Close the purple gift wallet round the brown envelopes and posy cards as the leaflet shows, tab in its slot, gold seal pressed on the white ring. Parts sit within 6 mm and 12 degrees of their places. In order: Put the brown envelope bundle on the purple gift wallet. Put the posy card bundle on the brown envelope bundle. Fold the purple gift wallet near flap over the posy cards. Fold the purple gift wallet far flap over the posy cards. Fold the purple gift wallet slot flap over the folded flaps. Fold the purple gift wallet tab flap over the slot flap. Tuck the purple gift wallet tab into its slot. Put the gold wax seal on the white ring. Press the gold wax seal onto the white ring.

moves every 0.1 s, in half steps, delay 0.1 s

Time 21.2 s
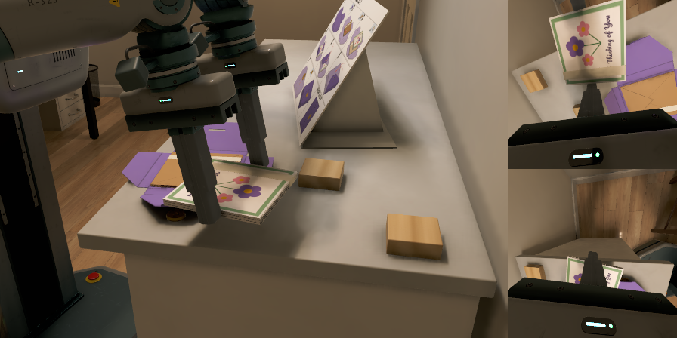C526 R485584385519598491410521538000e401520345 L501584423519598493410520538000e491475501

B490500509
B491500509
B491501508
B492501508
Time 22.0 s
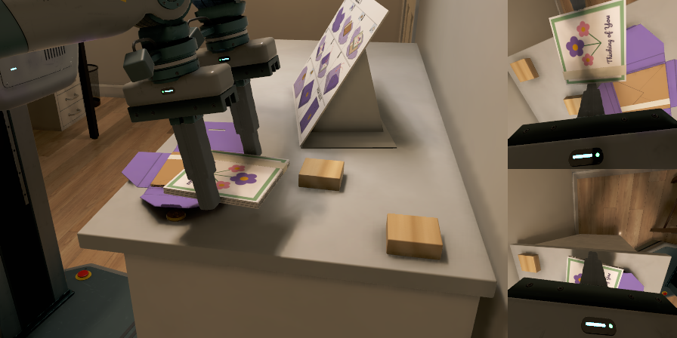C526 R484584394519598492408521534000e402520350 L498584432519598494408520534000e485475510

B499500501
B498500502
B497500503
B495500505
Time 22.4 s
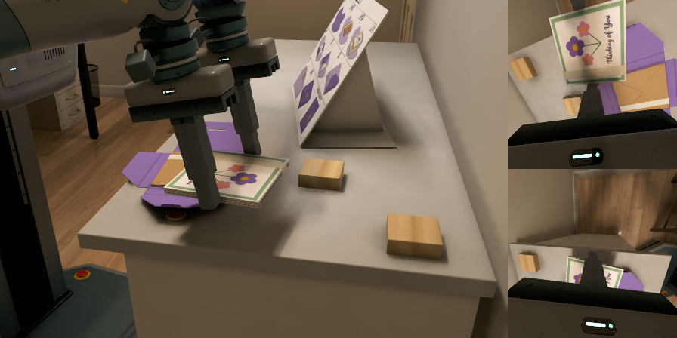C526 R484584395519598492408521533000e402520350 L498584433519598494408520534000e484475511

B493501507
B492501508
B491500508
B491500509
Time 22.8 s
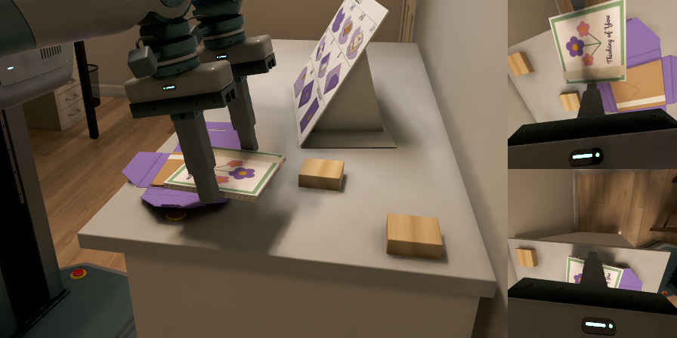C526 R484584399520598493407521531000e403520352 L497584438519598494407520532000e482475515

B490500510
B490500510
B490500510
B490501510
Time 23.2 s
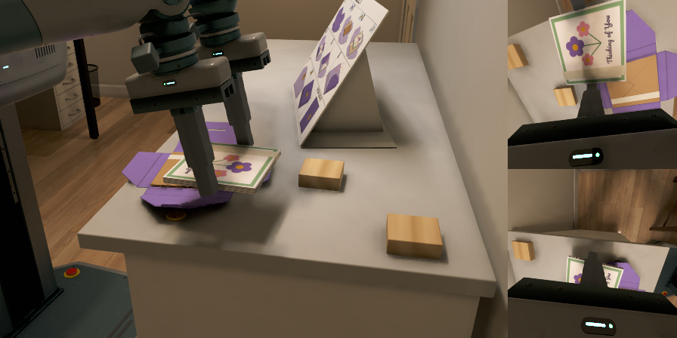C526 R483584404520598493406521528000e404520356 L495584444520598495406520529000e476475521

B491501509
B492500508
B493500507
B494500506
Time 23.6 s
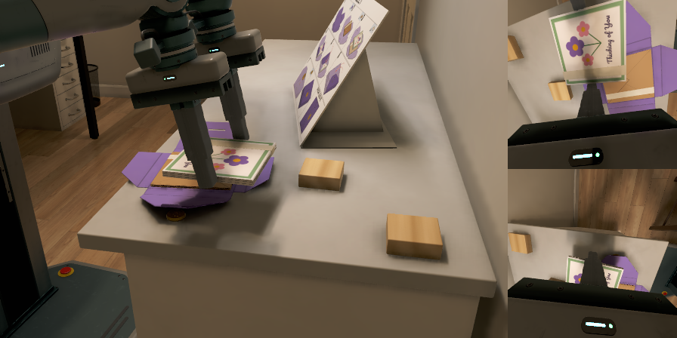C526 R482584409520598494406521526000e404520358 L493584449520598495406520526000e473475526

B495500504
B497500503
hold
B499500501
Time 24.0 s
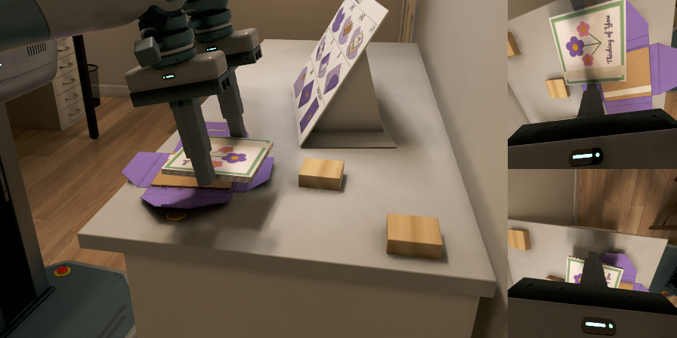C526 R482584411520598494405521525000e404520359 L492584451520598496405520525000e471475527

B498500502
B496500504
B495501505
B493501506
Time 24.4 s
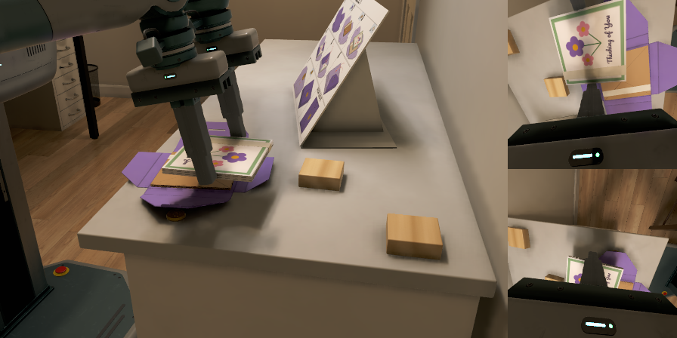C526 R482584412520598494405521524000e404520360 L492584452520598496405520525000e470475528

B492500508
B491500509
B491500509
B490500509
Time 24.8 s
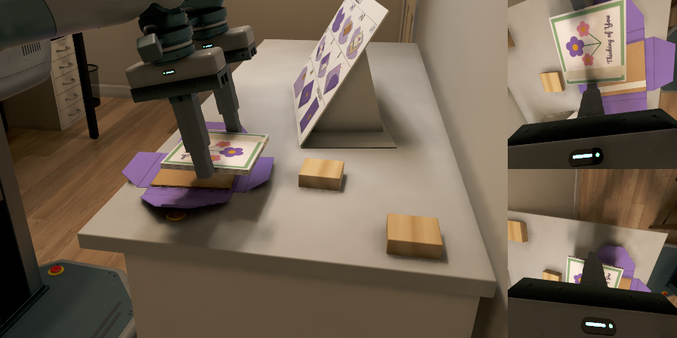C526 R480584417520598495405521522000e405520363 L490584457520598496405520522000e466475533

B490500510
B490501510
B490501510
B491500509
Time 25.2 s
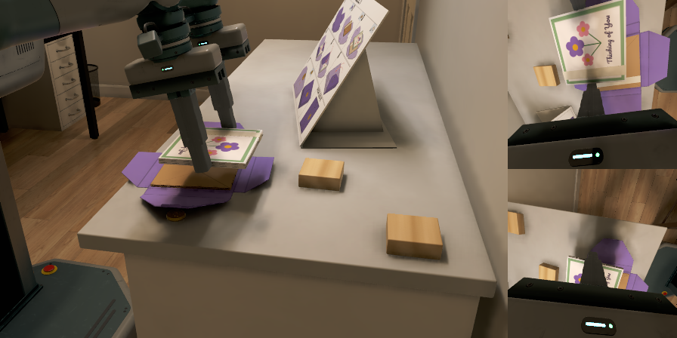C526 R479584422520598495404521519000e405520365 L487584462520598497404520519000e462475537

B492500508
B493500507
L498496496 B494500506
B496500505
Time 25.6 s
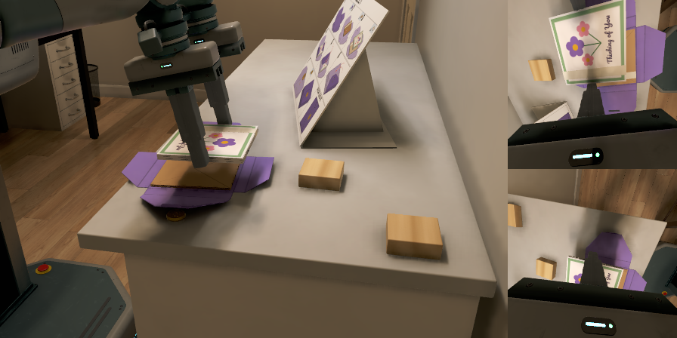C526 R478584426520598496404521517000e405520368 L485584467520598497404520517000e458475541

B497501503
hold
B498500501
B496500504
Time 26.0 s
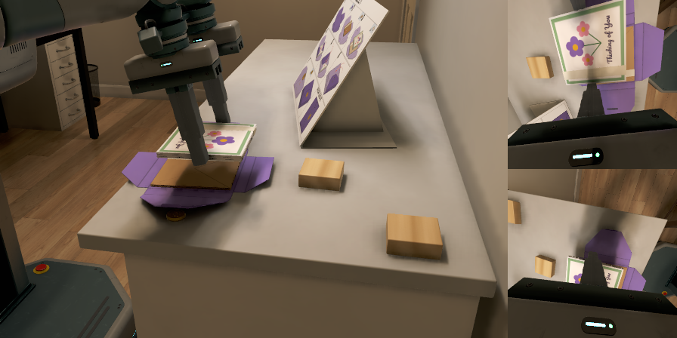C526 R478584428520598496404521516000e405520369 L485584468520598497403520516000e457475543

B493500507
B492500508
B492500508
B494500506
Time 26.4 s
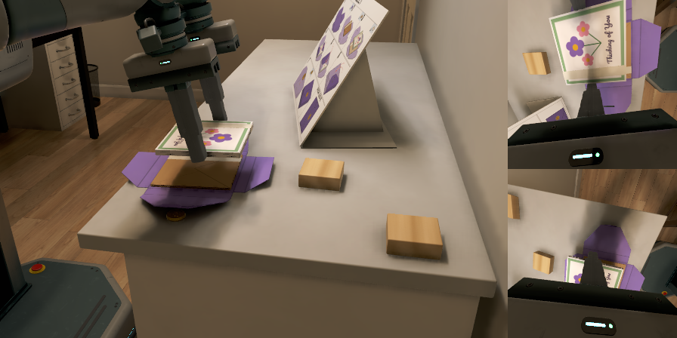C526 R477584431521598496403521514000e406520371 L483584472520598498403520514000e454475545

B497500503
hold
hold
hold
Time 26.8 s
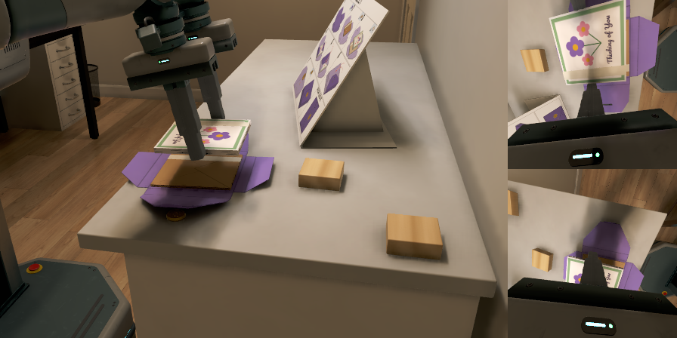C526 R476584432521598497403521513000e406520372 L482584473520598498403520514000e452475547

hold
R498498508 L495496497
R494508510 L493508500e494496490
R489522515 L488522505e485486478
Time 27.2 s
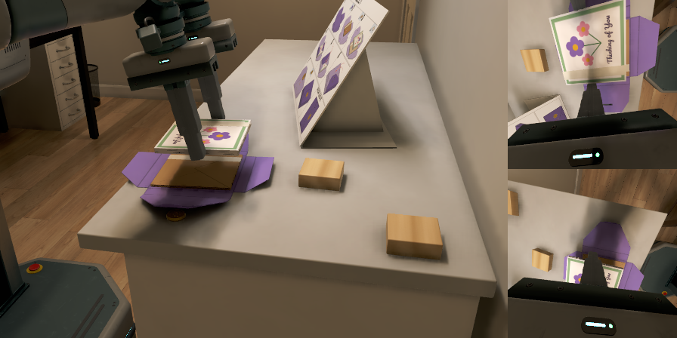C526 R476584433521598496403521513000e406520372 L482584473520598498403520514000e452475547

R483540520 L482540511e472476461
R479552525 L477552516e466476448
R479558525 L478558515e466484443
R485556521 L484556512498498499500e474496445
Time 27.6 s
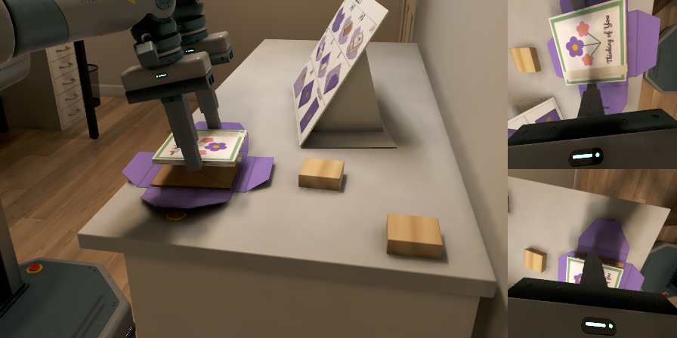C526 R474591435521598496403521513000e406523372 L480591475520598498403520514000e448471542

R491546516 L490544506e486506457
R495534513 L495532501e492510470
R497520510 L496520500e498512480
R498512508 L497512498e500510488
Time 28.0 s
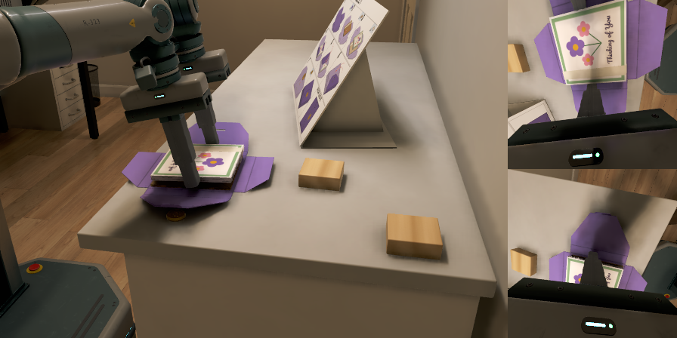C526 R473598436521598496403521513000e406527372 L478598477520598498403520513000e444470534

L497506498
hold
hold
hold
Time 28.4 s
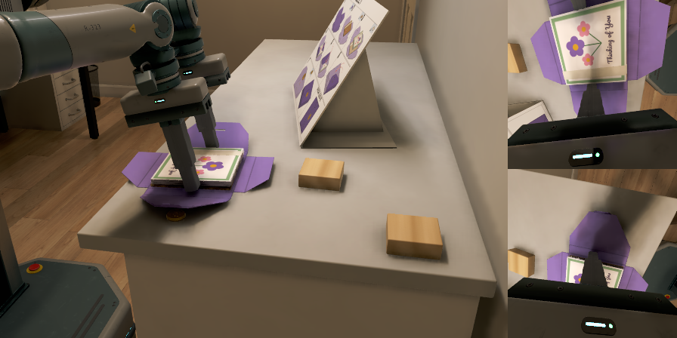C526 R473600436521598497403521513000e406528372 L478600477520598498403520513000e443471533

hold
R499496502 L497496501
R498494496 L499494506
R497480494 L499480509
R493466496 L499466509
R477458508505498503500 L497464505496502502500
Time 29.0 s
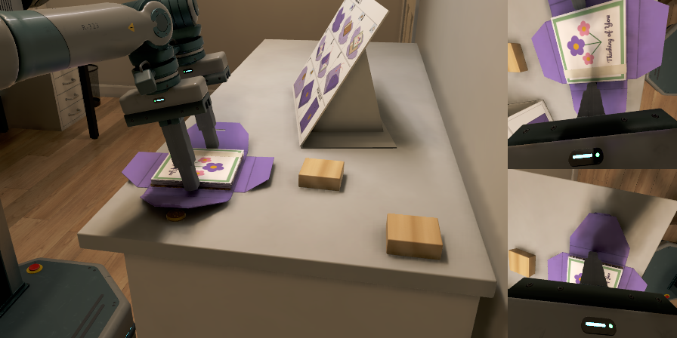C526 R472599435521598497403521513000e406528372 L478598477520598497403521513000e443470533

R456462523509498505500 L497472501493502505500
R427470538516498509500 L498482492489502512500
R402476554520498514500 L496488479484502516500
R382484563523498516500e467502476 L496494467481502521500e533528538
